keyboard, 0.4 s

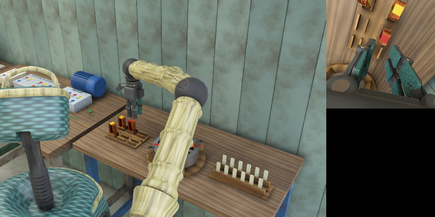R -145 874 1491, 0 100 0, 46 0 89, 31. Camera 1007, 0 50 87, 100 1 0

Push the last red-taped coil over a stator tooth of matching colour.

> a17 f17 w14 e6
